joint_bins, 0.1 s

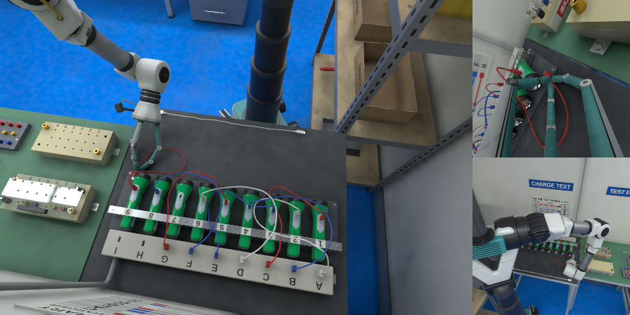R joints 26 77 -123 100 -42 -79 -12, 245 -580 815, 67 -52 -53, -42 32 -85, 1, tips 0 -8 199, 6 3 200, -6 3 200. Torso joints 519. Base. Camera 668 -429 1594, -39 17 -91, 40 92 0

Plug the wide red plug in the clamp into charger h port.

127 129 128 131 127 126 127 1 128 128 128 128 128 128 128 128 128 128 128 128 128
